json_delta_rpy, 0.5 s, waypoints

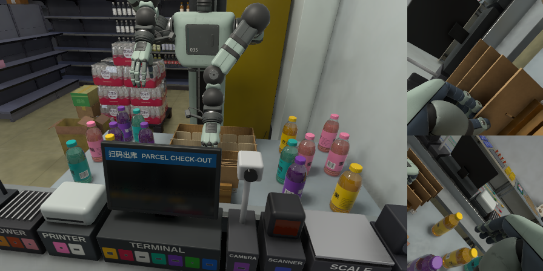R 472 -143 254, 0 0 -100, 100 0 0, 81, tips 13 -10 103, 18 89 104, 3 90 105, -11 90 102. L 614 73 47, 17 0 -98, -98 -6 -17, 1, tips 13 -34 105, 18 -47 105, 3 -49 106, -11 -50 102. Base. Camera 1198 130 468, -86 -10 -49, -12 99 0

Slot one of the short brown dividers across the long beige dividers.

{"right": {"position": {"x": 0.4, "y": 0.0, "z": 0.0}, "rotation": {"roll": 0.0, "pitch": -0.1, "yaw": 0.0}}, "left": {"position": {"x": 2.2, "y": 0.0, "z": 13.3}, "rotation": {"roll": 0.0, "pitch": 0.1, "yaw": -0.3}, "grip": 0.01, "thumb": {"thumb_x": 6.1, "thumb_y": -37.2, "thumb_z": -26.2}, "index": {"index_x": -1.8, "index_y": 27.8, "index_z": -14.4}, "middle": {"middle_x": 1.0, "middle_y": 13.5, "middle_z": -7.1}, "ring": {"ring_x": 1.1, "ring_y": 4.6, "ring_z": -1.6}}, "base": {"forward": -0.1, "left": 0.0, "turn_left": 0.0}}
